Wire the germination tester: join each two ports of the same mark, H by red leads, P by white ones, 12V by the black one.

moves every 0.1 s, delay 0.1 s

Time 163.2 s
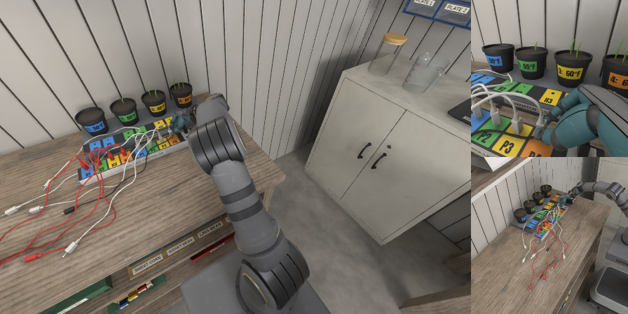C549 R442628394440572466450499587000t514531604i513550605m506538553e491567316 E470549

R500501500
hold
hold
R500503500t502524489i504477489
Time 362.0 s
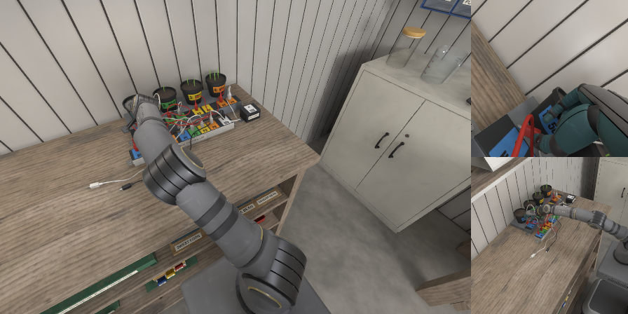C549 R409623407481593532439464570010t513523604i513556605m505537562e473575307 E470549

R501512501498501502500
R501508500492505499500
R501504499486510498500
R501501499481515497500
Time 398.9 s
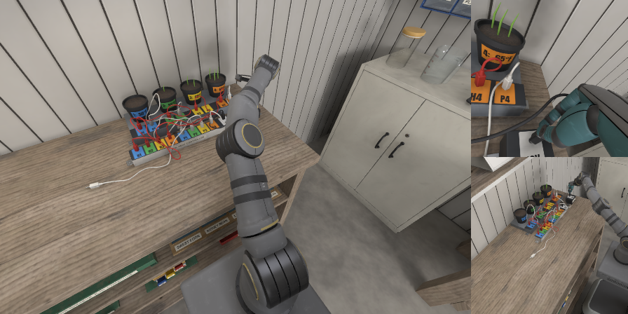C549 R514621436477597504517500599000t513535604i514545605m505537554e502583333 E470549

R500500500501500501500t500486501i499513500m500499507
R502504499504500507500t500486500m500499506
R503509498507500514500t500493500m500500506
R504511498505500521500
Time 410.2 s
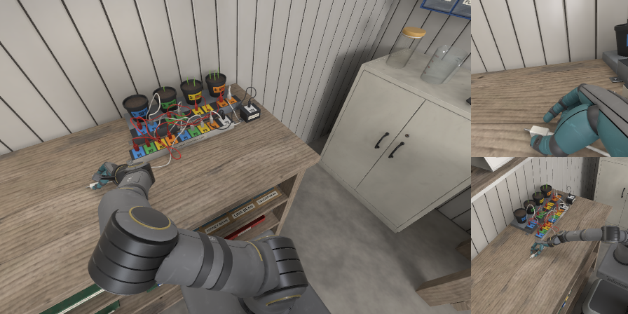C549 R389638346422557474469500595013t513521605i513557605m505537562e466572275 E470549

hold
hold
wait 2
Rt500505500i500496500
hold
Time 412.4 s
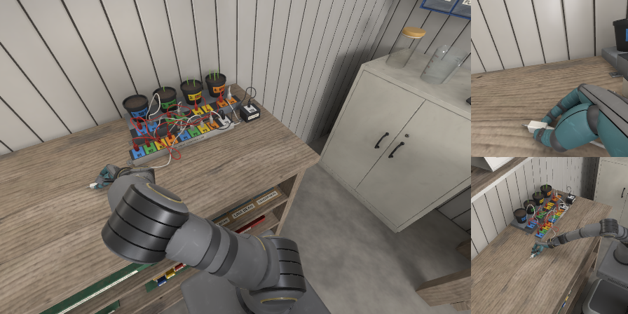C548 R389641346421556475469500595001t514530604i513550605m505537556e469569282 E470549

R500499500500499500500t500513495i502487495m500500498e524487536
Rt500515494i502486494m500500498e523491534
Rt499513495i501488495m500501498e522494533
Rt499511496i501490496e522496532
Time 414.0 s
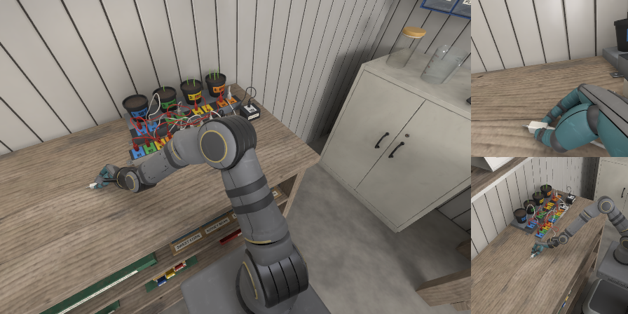C549 R389640346421556474469500595001t513530604i513549605m505538552e495568319 E470549

R515464499505497494500t500508498i501492498e516473475
R530455499508495491500t500507498i501493498
R546450500510494488500
R555452502511494487500t501509497i502491497
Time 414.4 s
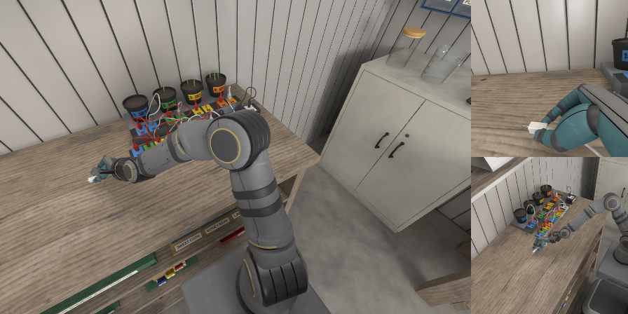C549 R395629346426562475466497594002t513530604i513550605m505538552e501561314 E470549

R557458504510494487500t501511497i502489496
R556464506510495487500t501513496i502487495
R555467509509495488500t501515495i502485494
R555468512510495488500t502517493i503483493
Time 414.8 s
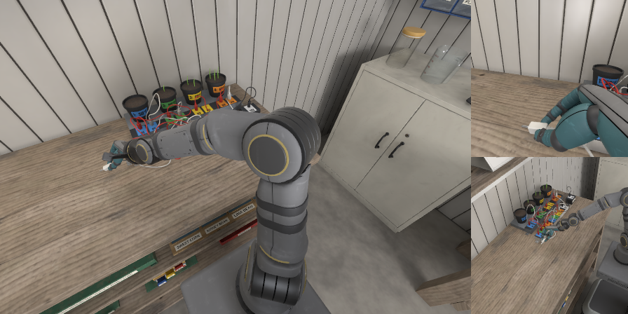C549 R412616347436574478459491591001t513530604i513549605m505538552e515552302 E470549

R557470515510494487500t502519492i503482492
R561473519511493486500t503520492i504481492
R565478524512493486500i502480491e547507492
R567485529512493485500t503519492
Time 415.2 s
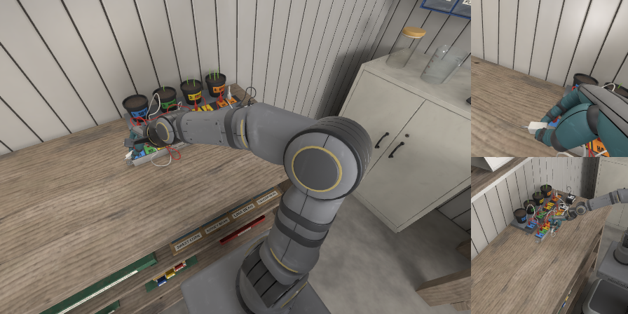C549 R430607351449584483452488587000t512531604i513549605m505538552e528550294 E470549

R567491533513493485500
R565495536513493485500
R562497539513493485500
R559498543512493485500t504516494i501482493
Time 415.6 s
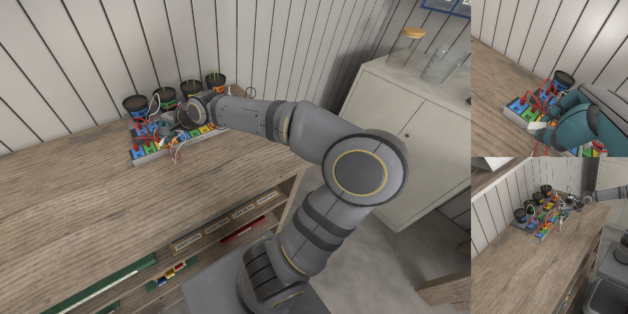C549 R451605361464593492444485581000t512531604i516549605m505538552e541554293 E470549

R556499547512493484500t503510497i499488496
R553500550512493484500t504512496i499487495
R549500553512493484500t504514495i499485493
R545500557513493485500t504517494i502483493
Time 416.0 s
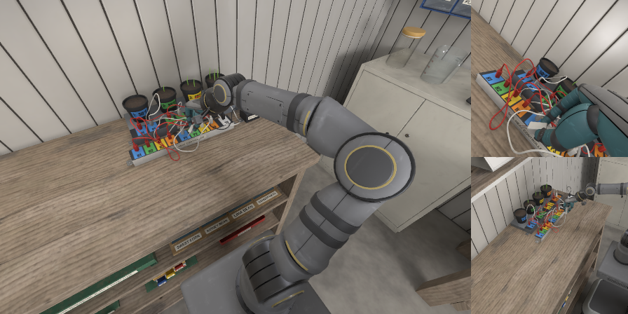C549 R469605376480598502435485574001t513530604i513549605m505538552e547558296 E470549

R539500561513493485500t503519492i504482492
R533501564513493485500t502520492
R526501567513493484500
R518501570513493484500
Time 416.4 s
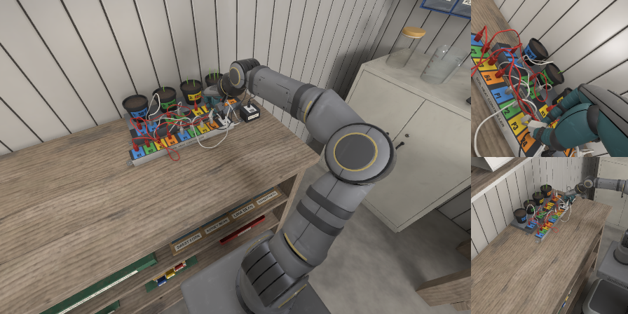C549 R482605395495599515427486567001t515530604i513549605m505538552e548562305 E470549

R508500572513494484500
R496500572513494485500
R485502570513494485500
R473506567514493485500
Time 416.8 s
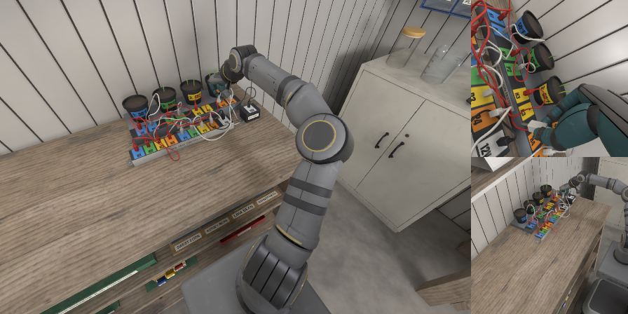C549 R486605418510596527420491560001t515530604i513549605m505538552e541569320 E470549

R465514559514493485500
R461524547514493485500
R465532533512494486500
R474536521509496490500
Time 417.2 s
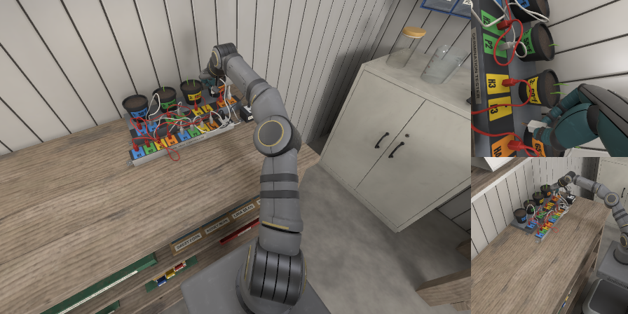C549 R477609436522588541415497552001t515530604i513549605m505538552e522581334 E470549

R484533511506497494500
R492526506t500517493i503483493
R496518501t499511496i502489496
R496510498501500500500t499509497i501491497
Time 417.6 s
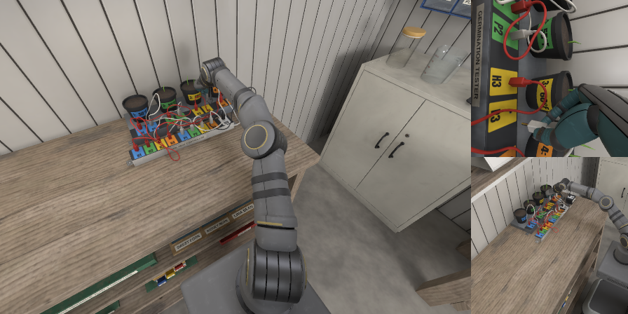C549 R472619440527584547413500549001t514530604i513549605m505538552e516586337 E470549

R494504495
R492501493i501491497
R492500492t500509497
R493499494
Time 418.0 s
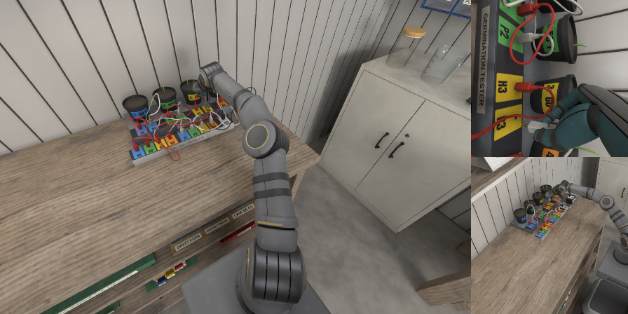C549 R470621439527583548413500550002t514530604i513549605m505538552e517585336 E470549

R495499496
hold
hold
hold
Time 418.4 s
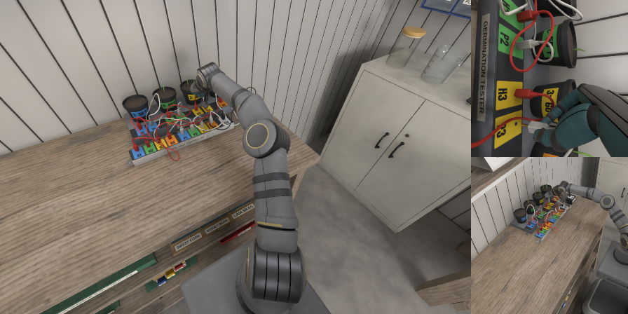C549 R469621438527583548413500550002t514530604i513549605m505538552e517584336 E470549

hold
R500500498499500499500
R500501496499500498500
R500501495498500498500
R500502495498500498500
R500504500
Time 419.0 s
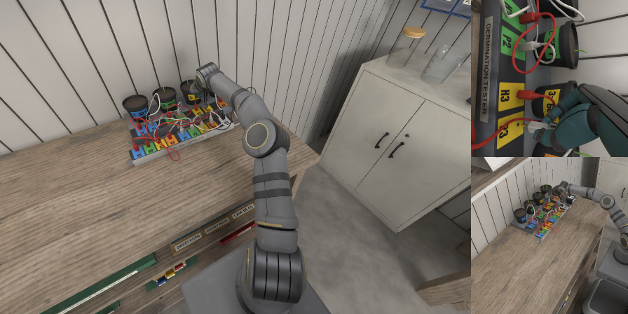C549 R468621437529583547413502550002t514530604i513549605m505538552e517584335 E470549

R499507505
R499508506500500499500
R500507504
R500505501
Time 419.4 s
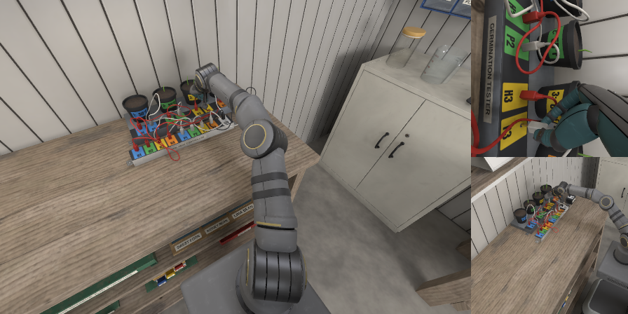C549 R468623437529584546413503550002t514530604i513549605m505538552e515585336 E470549

R500504500
hold
hold
Rt501512496i502489496
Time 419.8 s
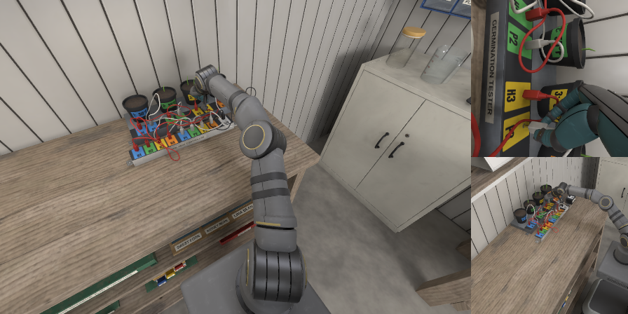C549 R468624438530583546413504550002t513530604i513549605m505538552e515586336 E470549

Rt501514495i502487495
Rt501516494i503485494
R501501500t501518493i503483493
Rt502520492i504482492
Ri503481492
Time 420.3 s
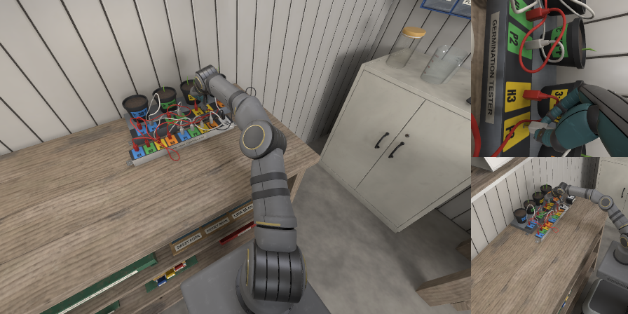C549 R468625438530583546413504550001t513530604i514549605m505538552e515586336 E470549

hold
R501503500
R501505499
R502507499
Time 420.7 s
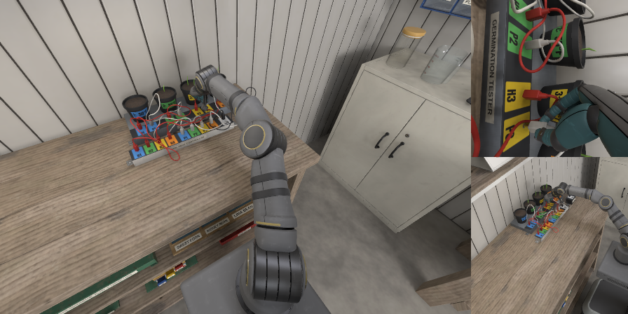C549 R468625438530583546413503550000t513531604i516549606m505538552e515586336 E470549

R503508499
R503510500t503518493i500482492
R503511500
R502510500
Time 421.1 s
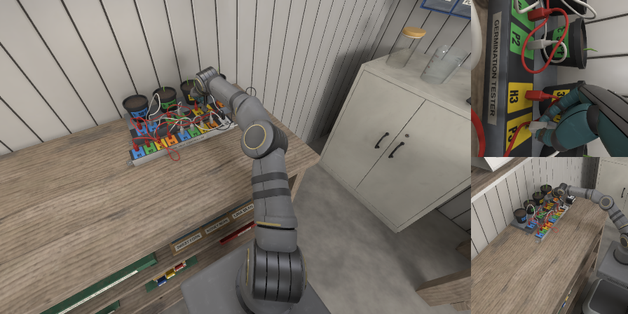C549 R468626438529583547413503550000t512531604i517549606m505538552e516585336 E470549

R502511500
hold
hold
R502506501
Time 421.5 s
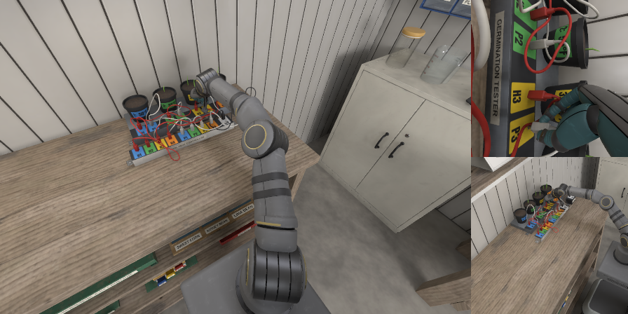C548 R468627438529583547413503550000t509531604i517549605m505538552e516585337 E470549

R501503501
hold
hold
hold
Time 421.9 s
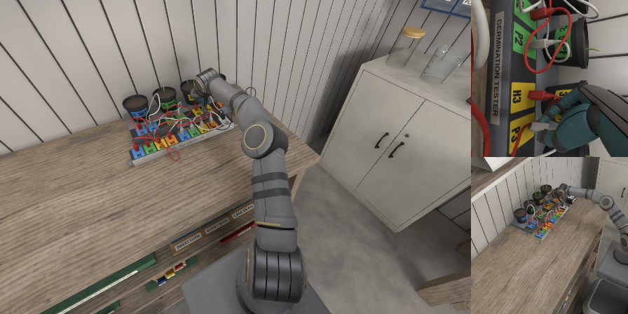C549 R468626438529584546413503550000t509531604i517549605m505538552e516585336 E470549

R501502500
R501500500
hold
R501500501
hold
